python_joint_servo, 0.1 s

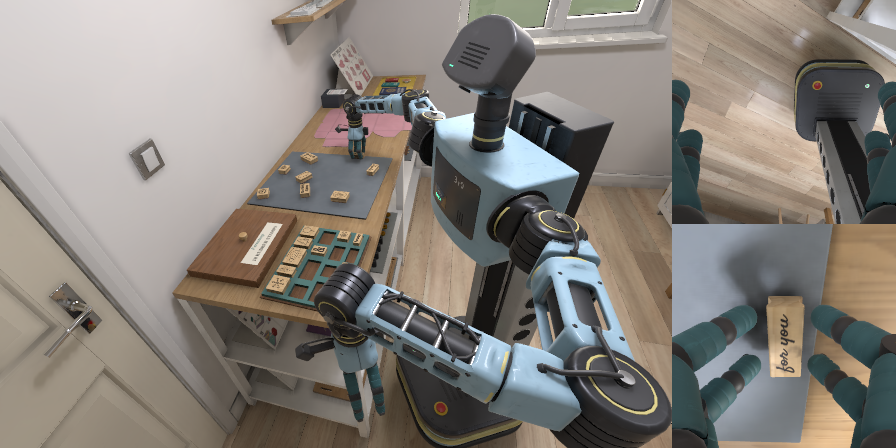R joints 104 113 -111 59 -90 80 -113, 156 -755 33, 0 0 -100, -50 -87 0, 32, tips 19 -24 131, 19 24 131, -19 24 130, -19 -24 131. L joints 99 68 -89 112 97 -98 135, 431 285 181, 0 0 -100, 0 -100 0, 112, tips 19 66 131, 19 -66 131, -19 -66 131, -19 66 131. Torso joints 666. Base. Camera 464 582 777, -9 -77 -64, -97 22 -12
right.servo_j([1.812, 1.966, -1.933, 1.033, -1.577, 1.401, -1.968])
right.gripper.move(0.032)
right.move_thumb(0.019, -0.024, 0.131)
right.move_index(0.019, 0.024, 0.131)
right.move_middle(-0.019, 0.024, 0.130)
right.move_ring(-0.019, -0.024, 0.131)
left.servo_j([1.736, 1.185, -1.549, 1.961, 1.697, -1.709, 2.357])
left.gripper.move(0.112)
left.move_thumb(0.019, 0.066, 0.131)
left.move_index(0.019, -0.066, 0.131)
left.move_middle(-0.019, -0.066, 0.131)
left.move_ring(-0.019, 0.066, 0.131)
torso.move(0.666)
base.move(0.000, 0.000, 0.000)

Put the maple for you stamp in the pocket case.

right.servo_j([1.813, 1.966, -1.937, 1.032, -1.576, 1.398, -1.969])
right.gripper.move(0.024)
right.move_thumb(0.019, -0.020, 0.131)
right.move_index(0.019, 0.020, 0.131)
right.move_middle(-0.019, 0.020, 0.130)
right.move_ring(-0.019, -0.020, 0.131)
